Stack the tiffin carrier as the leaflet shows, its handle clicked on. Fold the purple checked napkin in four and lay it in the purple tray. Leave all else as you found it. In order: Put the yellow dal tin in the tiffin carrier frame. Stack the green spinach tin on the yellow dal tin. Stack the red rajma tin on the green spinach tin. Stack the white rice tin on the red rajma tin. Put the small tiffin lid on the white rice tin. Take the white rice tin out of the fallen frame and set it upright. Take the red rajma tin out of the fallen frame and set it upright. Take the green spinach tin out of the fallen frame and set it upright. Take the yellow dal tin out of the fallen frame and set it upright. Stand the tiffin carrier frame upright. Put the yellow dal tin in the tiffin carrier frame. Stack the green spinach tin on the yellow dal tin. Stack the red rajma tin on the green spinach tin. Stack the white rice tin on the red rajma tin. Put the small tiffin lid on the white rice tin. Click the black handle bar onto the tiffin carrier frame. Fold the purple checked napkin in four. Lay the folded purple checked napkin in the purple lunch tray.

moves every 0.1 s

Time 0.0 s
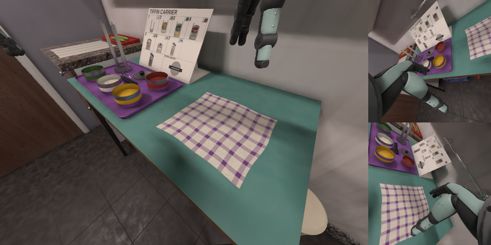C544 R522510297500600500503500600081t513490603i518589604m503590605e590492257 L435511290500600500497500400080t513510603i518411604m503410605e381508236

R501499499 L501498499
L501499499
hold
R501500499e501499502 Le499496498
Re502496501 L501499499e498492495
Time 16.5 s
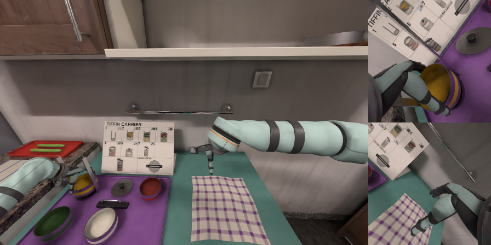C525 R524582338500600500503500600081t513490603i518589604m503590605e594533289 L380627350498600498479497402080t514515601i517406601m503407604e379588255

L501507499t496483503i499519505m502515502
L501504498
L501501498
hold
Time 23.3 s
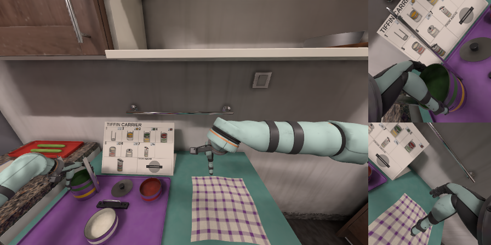C525 R524582338500600500503500600081t513490603i518589604m503590605e594533289 L380619349502600500481501402080t513512602i518404599m504405600e377584254

hold
Lt500490502i499507502m500503501
Lt499500500i500500501m500500501
L501497499t500501499i500499499m500499499
L501495499t500502499i500499499m500499498
L501490499t499502499i500499498m500498498
L502482499t499503499i500497498m500497498
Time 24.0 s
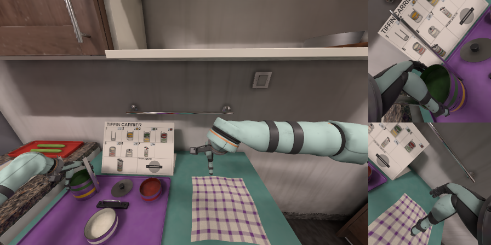C525 R524582338500600500503500600081t513490603i518589604m503590605e594533289 L380617349502600500481501402080t513515600i518402598m504403599e377583254

L505469499t498503498i500497498m500496498
L510458499t500505497i500497499
L521455498t499506496m500497499
L530455498t500506497
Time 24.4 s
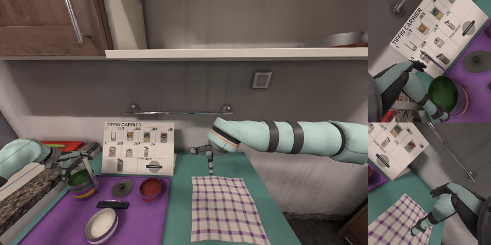C525 R524582338500600500503500600081t513490603i518589604m503590605e594533289 L385602350502600500481501402080t511520597i518398596m504399597e375575256

L535457499t501504498i500499500m500498500
L538461499
L543473498e507493517
L548487497500501500500
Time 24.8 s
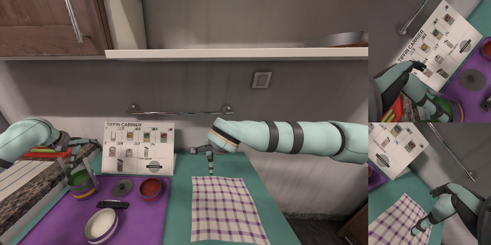C525 R524582338500600500503500600081t513490603i518589604m503590605e594533289 L402586350501600500481501402080t512524596i518397596m503397597e376568261

L549504497500502500500
L548518497500502500500
L545526497500502500500
L544529497500503500500
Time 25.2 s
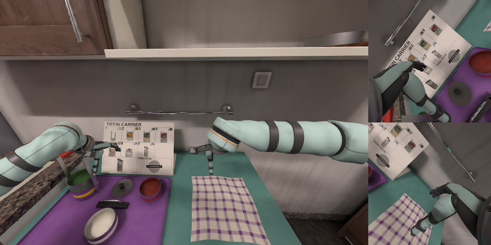C525 R524582338500600500503500600081t513490603i518589604m503590605e594533289 L423593349500600500478500402080t512524596i518397596m503397597e380572266

L544529497
L544529496500502500500
L544530496500502500500e521527514
L543529497500502500500e524528514
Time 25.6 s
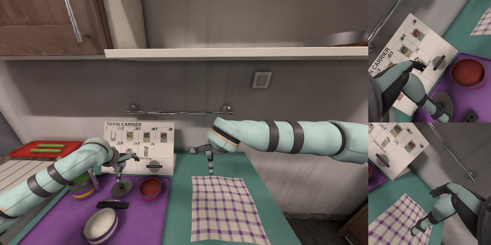C525 R524582338500600500503500600081t513490603i518589604m503590605e594533289 L442607348500600500475500403080t512524596i518397596m503397597e387582273

L541528497500502500500
L537526497500502500500
L528518497
L517510498501501500500
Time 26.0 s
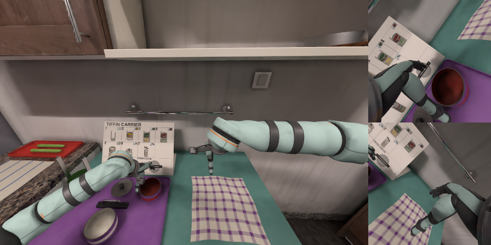C525 R524582338500600500503500600081t513490603i518589604m503590605e594533289 L458618347500600500473500404080t512524596i518397596m503397597e396591277

L508504498
hold
hold
hold
hold
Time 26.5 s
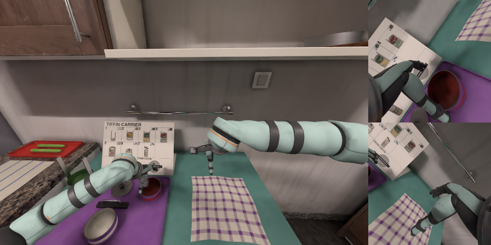C525 R524582338500600500503500600081t513490603i518589604m503590605e594533289 L460620347500600500472500404080t512524596i518397596m503397597e398592278

L500505500
L500512500t501499500i500502501
L500517499t501496502i499505502m500502501
L500520498t500498502i500503502m500502502
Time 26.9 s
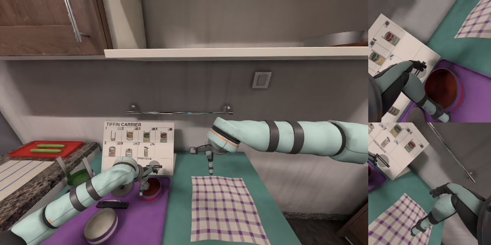C525 R524582338500600500503500600081t513490603i518589604m503590605e594533289 L459625348500600500472500404080t513523596i518399597m503397597e398595276

L500517499t500496502i500503502m500502501
L500513499t500489504i500507503m500504501
L501506499500500500500t500499500i500501500m500501500
Lt500494502i500505502m500504501
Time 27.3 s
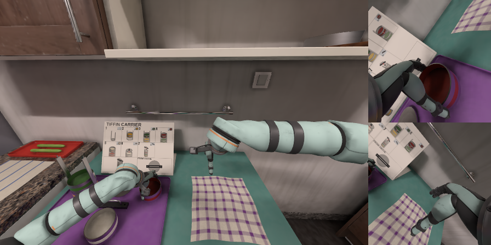C525 R524582338500600500503500600081t513490603i518589604m503590605e594533289 L460631348500600500472500404080t513517598i518403599m504401599e399598275

Lt501504499i500496499m500499501
L500499499t500505498i500496498m500501501
Lt500505498i500497498m500503503
Lm500505503
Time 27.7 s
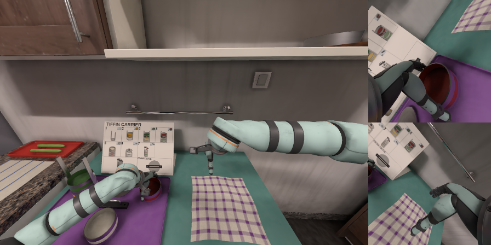C525 R524582338500600500503500600081t513490603i518589604m503590605e594533289 L459632348500600500472500404080t513522597i518400597m504403601e399598275

Lm500504503
Li500499500m500505503
Lm500505503
Lt500496502i500502501m500502500
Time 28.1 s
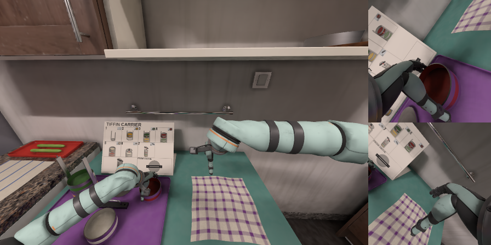C525 R524582338500600500503500600081t513490603i518589604m503590605e594533289 L459632348500600500472500404080t513522597i518399597m504407604e399598275

Lt500487505i500508503m500504500
Lt501478507i499514505m500507500
Lt501477506i499514504m500509501
Li499513504m500513502
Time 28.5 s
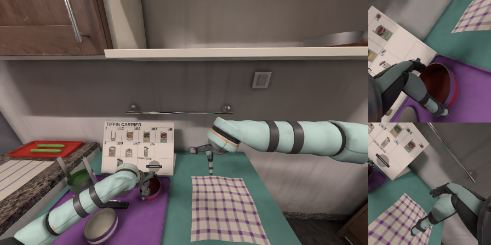C525 R524582338500600500503500600081t513490603i518589604m503590605e594533289 L459632348500600500472500404080t514514600i518405600m503407603e399598275

Lt500480505m500514502
Lt499480505
Li500512504m501513502
hold
L500498499
L500493499
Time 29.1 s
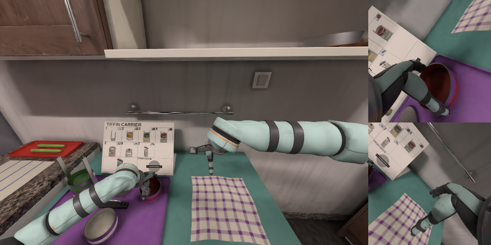C525 R524582338500600500503500600081t513490603i518589604m503590605e594533289 L459631348500600500472500404080t514515601i518405600m503407604e399598275

L497486498t498480504
L485480494
L472476489500499500500
L462477485
